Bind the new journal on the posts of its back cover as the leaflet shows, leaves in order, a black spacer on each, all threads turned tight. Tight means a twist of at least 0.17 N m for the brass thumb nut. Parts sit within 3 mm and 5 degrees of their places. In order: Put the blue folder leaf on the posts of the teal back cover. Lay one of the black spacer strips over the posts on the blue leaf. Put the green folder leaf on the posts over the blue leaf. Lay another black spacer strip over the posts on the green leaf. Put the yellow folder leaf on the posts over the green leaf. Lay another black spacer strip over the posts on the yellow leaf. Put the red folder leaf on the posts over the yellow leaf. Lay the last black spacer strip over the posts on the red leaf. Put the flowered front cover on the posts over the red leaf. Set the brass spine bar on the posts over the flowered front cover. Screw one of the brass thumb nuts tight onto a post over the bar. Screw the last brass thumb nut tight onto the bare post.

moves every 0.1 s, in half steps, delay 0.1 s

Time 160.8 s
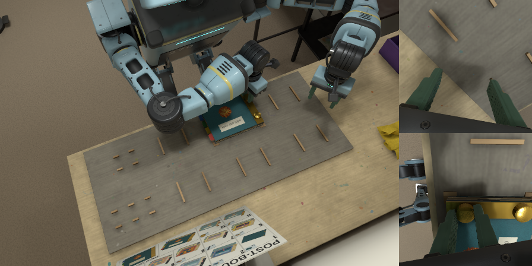C563 R532729400499600500542500409023e469680356 L591715385501600500414500552064e621673455

R500500500500612500500
R500500500500612500500
R500500500500614500500
R500500500500614500500
R500500500500612500500
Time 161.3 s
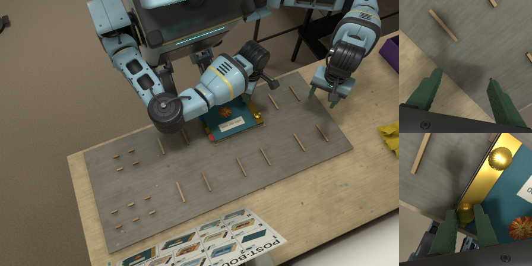C563 R532729400499600500441499419023e469682356 L591715385501600500414500552064e621673455

R500500500500612500500
R500500500500614500500
R501500498500614500500
R501500498500614500500e500498500
R500500500500610500500
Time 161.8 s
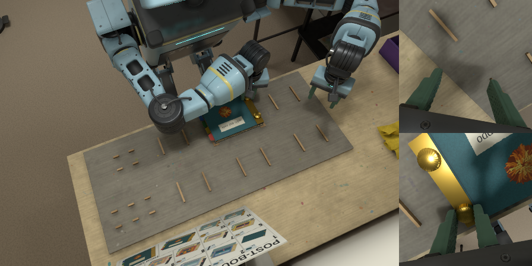C563 R532730400499600499401499512023e469683356 L591715385501600500414500552064e621673455

R500500500500574500500
R500500500500530500500
hold
hold
R500500500500486500510
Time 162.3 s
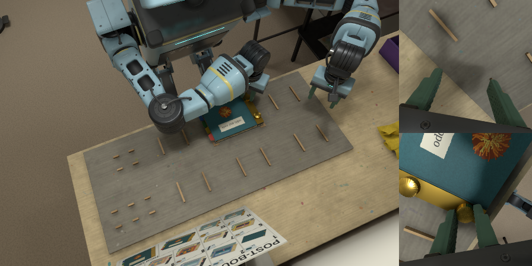C563 R532730400499600500411499545023e469683356 L591715385501600500414500552064e621673455

R500500500500466500500
R500500500500434500500
R500500500500404500500
R500500500500390500500
R500500500500388500500
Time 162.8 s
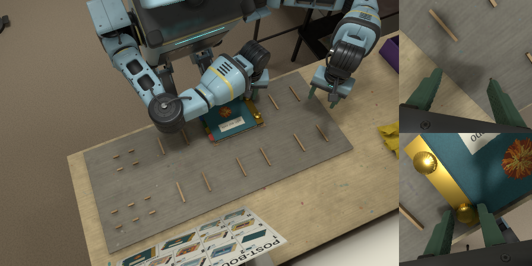C563 R532730400499600499402499478033e469682356 L591715385501600500414500552064e621673455

R500500500500388500500
R500502500500388500500
R502502501500386500500
R502500501500388500500
R500500500500388500500
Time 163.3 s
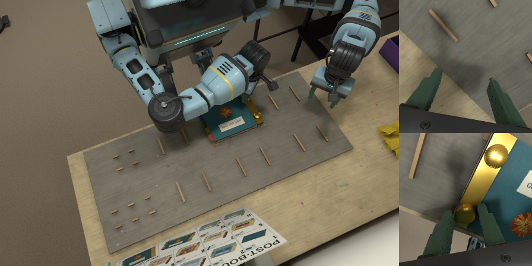C563 R532730400499600499472499404033e469681356 L591715385501600500414500552064e621673455

R500500500500388500500
R500500500500388500500
R500500500500388500500
R500500500502386501500
R500500500502386501500
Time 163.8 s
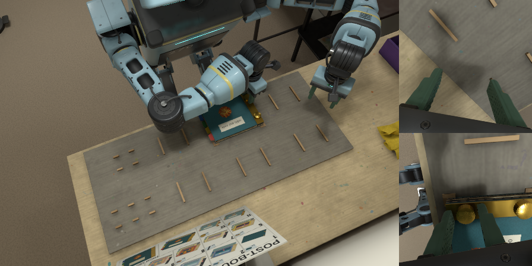C563 R532730400499600500570501429033e469680356 L591715385501600500414500552064e621673455

R500500500500388500500
R500500500500388500500
R500500500500386500500
R500500500500388500500
R500500500500388500500
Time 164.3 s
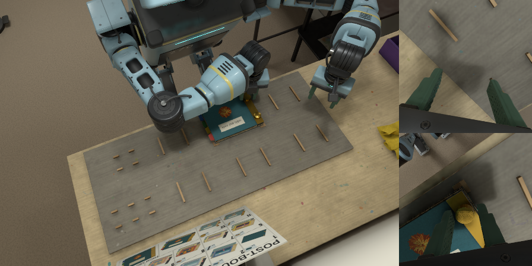C563 R532730400499600500596501527033e469680356 L591715385501600500414500552064e621673456

R500500500500386500500
R500500500500388500500
R500500500500388500500
R500500500500388500500
R500500500500388500500
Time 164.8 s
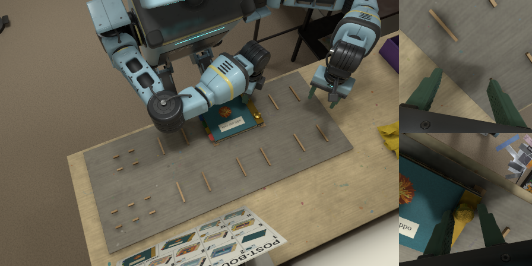C563 R532730400499600500524500597033e469679356 L591715385501600500414500552064e621673455

R500500500500390500500
R498500499500424500500
R498500499500470500500
R500500500
hold
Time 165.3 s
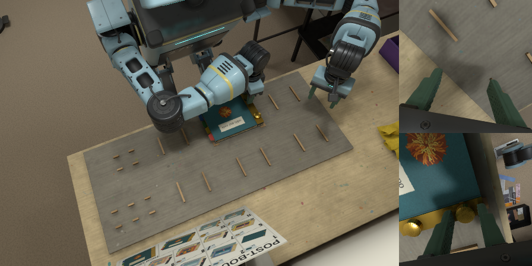C563 R532730400499600500469500595033e469679356 L591715385501600500414500552064e621673455

R500502500499502502466
R500502500499512502500
R500500500500526500500
R500500500501558498500
R500500500500592500500
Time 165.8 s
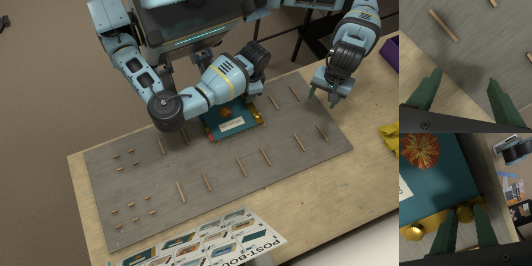C563 R532730400499600500492500600023e469679356 L591715385501600500414500552064e621673455

R500500500500608500500
R500500500500612500500
R500500500500612500500
R502500501500612500500
R502500501500612500500
